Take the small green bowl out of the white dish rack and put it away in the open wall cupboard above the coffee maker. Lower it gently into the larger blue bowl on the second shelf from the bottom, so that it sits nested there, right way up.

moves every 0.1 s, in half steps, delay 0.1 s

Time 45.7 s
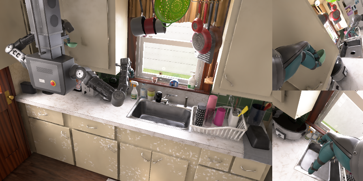C527 R490687681500600500536500593096t515488623i521606624m504606625r487607622e473682580 L343623731539591517417542465000t516461624i522448625m505449624r488444621e228637707

L421458529501478496500
L411452534504474493500
L407450538505470494500
L408452544505466494500
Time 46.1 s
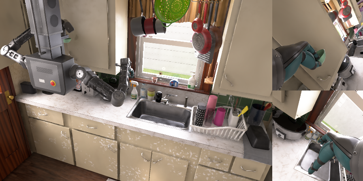C527 R489687681500600500536500593096t515488623i521606624m504606625r487607622e473682580 L327614737540589524425546453000t516461624i522448625m505449624r488444621e222639699

L410454551505464494500
L414456555507464492500t503478490m500505497
L417456560508462494500
L424458569508462494500
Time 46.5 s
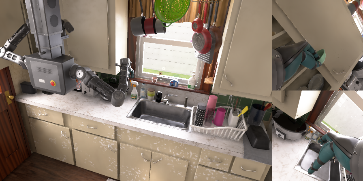C527 R489687681500600500536500593096t515488623i521606624m504606625r487607622e473682580 L310605748536586537441552438000t516461624i522448625m505449624r488444621e218640692

L431460578510464495500
L440466586508466497500
L451466592508468497500
L462470600508472497500e524484537
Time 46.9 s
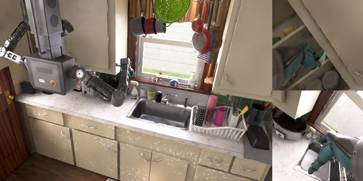C527 R489687681500600500536500593096t515488623i521606624m504606625r487607622e473682580 L296597765528582549459557429000t516461624i522448625m505450623r488444621e219640694

L473474607507476498500e527480539
L484478609507482498500e531480543
L496482611504490498500
L504488607503496500500
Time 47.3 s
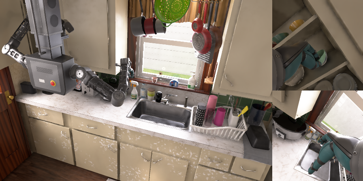C527 R489687681500600499536500593096t515488623i521606624m504606625r487607622e473682580 L290592786522579556471561426000t516461624i522448625m505450623r488444621e224636702

L511490603
L516494594
L520494587
L520496577
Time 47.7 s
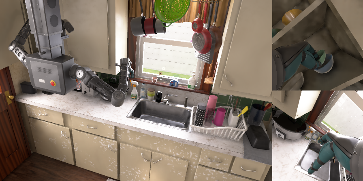C527 R489687681500600499536500593096t515488623i521606624m504606625r487607622e473682580 L292590804522579557472561426000t516461624i522448625m505450623r488444621e233633712

L519496570503498500500
L518498561
L517500553
L515500543e529484518
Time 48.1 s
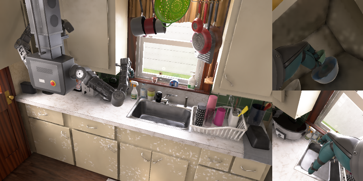C527 R489687681500600499536500593096t515488623i521606624m504606625r487607622e473682580 L296589819522579557472561426000t516461624i522448625m505450623r488444621e243630720

L514498536
L508498521
hold
hold
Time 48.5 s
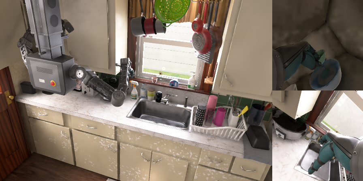C527 R490687681500600500536500593096t515488623i521606624m504606625r487607622e473682580 L298589826522579558472561426000t516461624i522448625m505450623r488444621e248628723

hold
L500498500
hold
hold
hold
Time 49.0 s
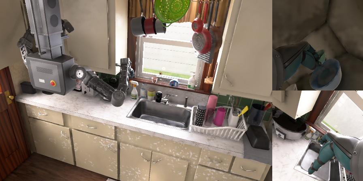C527 R489687681500600500536500593096t515488623i521606624m504606625r487607622e473682580 L298589826521579558472562426000t516461624i522448625m505450623r488444621e248628723

Lt501478491m500504498
hold
hold
hold
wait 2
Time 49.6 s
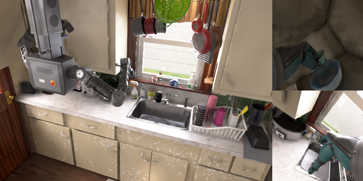C527 R489687681500600500536500593096t515488623i521606624m504606625r487607622e473682580 L298589826522579558472562426000t516461624i522448625m505450624r488444621e248628723

hold
hold
hold
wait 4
L497516500488500505500
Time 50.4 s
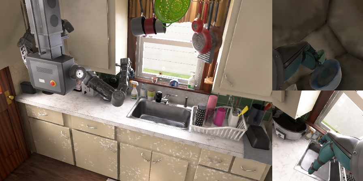C527 R489687681500600500536500593096t515488623i521606624m504606625r487607622e473682580 L298589826522579558472562426000t516461624i522448625m505450624r488444621e248628723

L496532502476500509500
L497542503469502510500
L497544503468502512500
L500542503471500512500
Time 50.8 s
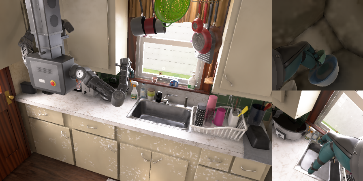C527 R489687681500600500536500593096t515488623i521606624m504606625r487607622e473682580 L297594825518586547469550419000t516461624i522448625m505450624r488444621e251626724

L503536503476500509500
L502528501481500507500
L502522501485500505500
L500512500
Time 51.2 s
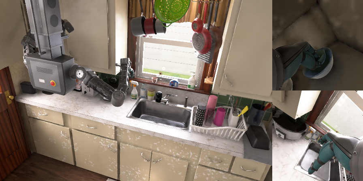C527 R489687681500600499536500593096t515488623i521606624m504606625r487607622e473682580 L298602825513594532466535412000t516461624i522448625m505450624r488444621e257623726

hold
hold
hold
L499500502499500502500
hold
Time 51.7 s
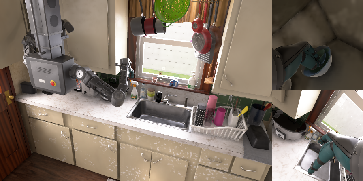C527 R489687681500600500536500593096t515488623i521606624m504606625r487607622e473682580 L297604825511596528466530411000t516461624i522448625m505450624r488444621e258623726

hold
hold
hold
hold
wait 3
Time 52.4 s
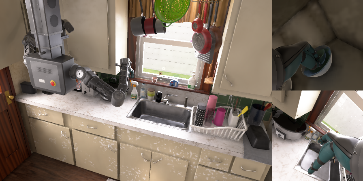C527 R489687681500600500536500593096t515488623i521606624m504606625r487607622e473682580 L297604825510596527466529411000t516461624i522448625m505450624r488444621e258622727

hold
hold
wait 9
L502504501
L500508503496498502500
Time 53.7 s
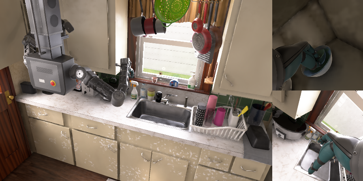C527 R489687681500600500536500593096t515488623i521606624m504606625r487607622e473682580 L297604825510596527466529411000t516461624i522448625m505450624r488444621e258622727

L500510503495498503500
L502510504495500503500
L502512504496500502500
L502512501494500500500
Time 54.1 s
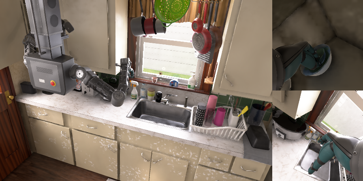C527 R489687681500600500536500593096t515488623i521606624m504606625r487607622e473682580 L297606826509597524466526410000t516462624i521449625m505450624r488445621e260622727

L500510500493500502500
L500510500495500503500
L502512501496500502500
L502514501
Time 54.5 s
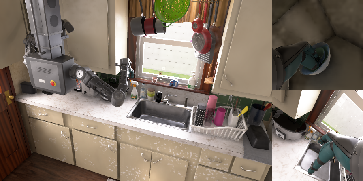C527 R489687681500600500536500593096t515488623i521606624m504606625r487607622e473682580 L297608826508597521466522409000t516462624i521449625m505450623r488445621e261622727

L500500500500500500500
hold
L500498500500500500500
hold
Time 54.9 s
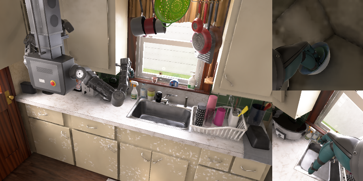C527 R490687681500600500536500593096t515488623i521606624m504606625r487607622e473682580 L297608826507598520466521409000t516462624i521449625m505450623r488445621e261622728

hold
hold
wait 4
L502500501499500502500t502480492i498512495m500502499
L502500504t500491497i499505498m500501499r500501500
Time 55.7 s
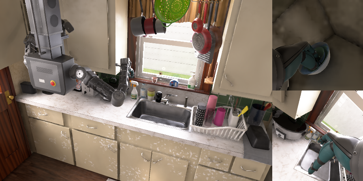C527 R489687681500600500536500593096t515488623i521606624m504606625r487607622e473682580 L297608826507598520466521409000t516462624i521449625m505450623r488445621e261622728

L503500505t500501500i500499500m500499500r500499500
L500500506t500503500i501497500m500497500r500497500
Lt500504500i501495500m500495501r500495500
L500498503501500498500t500509499i501486500m500488501r500490500
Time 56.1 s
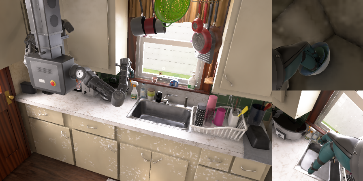C527 R489687681500600500536500593096t515488623i521606624m504606625r487607622e473682580 L298608826507598519465520408001t516465625i521448625m505449623r488444621e263621728

L502494501504500498500t500510499i500488500m500489501r500493500
L500488500505500497500t499509499i500492500m499491501r499495500
L498482499508500497500t499506500
L497476495515500495500
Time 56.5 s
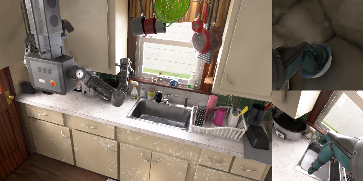C527 R489687681500600500536500593096t515488623i521606624m504606625r487607622e473682580 L298607827508597522466523409023t515474624i521435625m504437624r488435621e263621728

L497466492524500491500
L495456490529500488500t500497500
L495448488529500488500
L495450482528500490500t500495500
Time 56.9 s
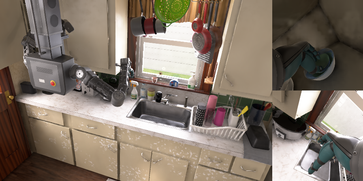C527 R489687681500600500536500593096t515488623i521606624m504606625r487607622e473682580 L297599826514592537468540414025t515476624i521435625m504436625r487435621e256624726

L494458479518500495500
L492468482
L496478489
hold
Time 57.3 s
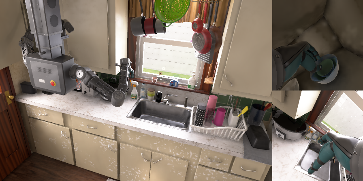C527 R489687681500600500536500593096t515488623i521606624m504606625r487607622e473682580 L296591823517587547469550419021t515472624i521435625m504436625r487435621e251625724

hold
hold
hold
hold
hold
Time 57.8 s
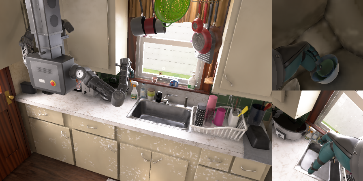C527 R489687681500600500536500593096t515488623i521606624m504606625r487607622e473682580 L296590822517587547469549419021t515472624i521435625m504436625r487435621e252625724

hold
hold
hold
hold
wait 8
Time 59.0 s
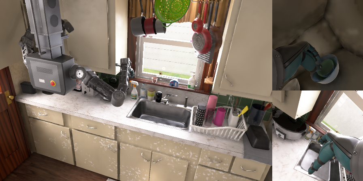C527 R489687681500600500536500593096t515488623i521606624m504606625r487607622e473682580 L296590822517587546469549419021t515472624i521435625m504436625r487435621e252625724

L498500499501500498500t500502500i500497500m500497500r500497500
L497498492507500495500t500514500i500485500m500485500r500487501
L496496480514500493500t500515500i500485500m500484500
L491496462518500492500r500488500
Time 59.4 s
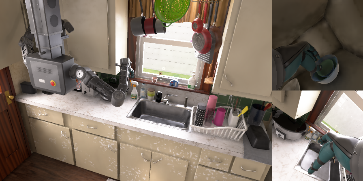C527 R489687681500600500536500593096t515488623i521606624m504606625r487607622e473682580 L296590822517586547470550419023t515472624i521434625m504434625r487433621e250626723

L488496444518500492500t500505500e434530460
L481500425512500495500
L480504411
L481508403
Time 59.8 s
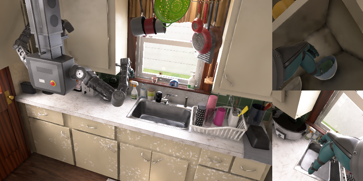C527 R489687681500600500536500593096t515488623i521606624m504606625r487607622e473682580 L294589812522579558473562426052t515486624i521420625m504419625r487420621e238632716

L485508402
L491508407497502500500
L497506415
L501504429497504500500
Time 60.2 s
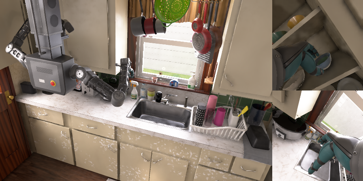C527 R489687681500600500536500593096t515488623i521606624m504606625r487607622e473682580 L291591792522578558473562426052t515487624i521420625m504419625r487419621e228636707

L502502446497506500500
L502500470
hold
hold
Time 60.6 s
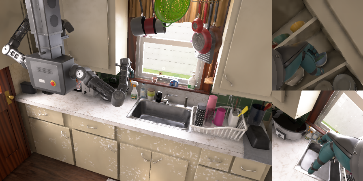C527 R489687681500600500536500593096t515488623i521606624m504606625r487607622e473682580 L291591781523579557471561426052t515487624i521420625m504419625r487419621e224637702

hold
hold
hold
hold
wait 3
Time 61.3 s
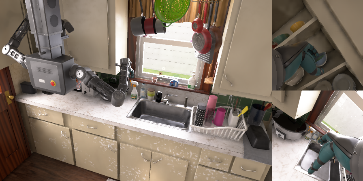C527 R489687681500600500536500593096t515488623i521606624m504606625r487607622e473682580 L291591781523579556471561426052t515487624i521420625m504419625r487419621e224637702

hold
hold
hold
hold
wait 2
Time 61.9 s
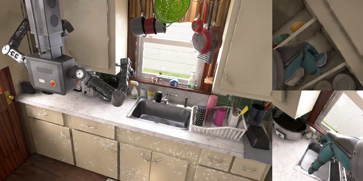C527 R489687681500600500536500593096t515488623i521606624m504606625r487607622e473682580 L291591781523579556471561426052t515487624i521420625m504419625r487419621e224637702

hold
hold
hold
hold
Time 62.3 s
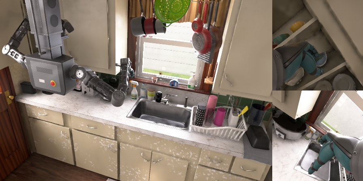C527 R489687681500600500536500593096t515488623i521606624m504606625r487607622e473682580 L291591781523579556471561426052t515487624i521420625m504419625r487419621e224637702

hold
hold
hold
hold
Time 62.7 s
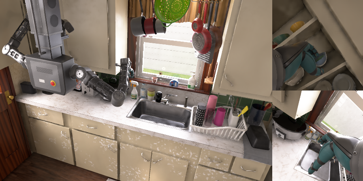C527 R489687681500600500536500593096t515488623i521606624m504606625r487607622e473682580 L291591781523579556471561426052t515487624i521420625m504419625r487419621e224637702

done
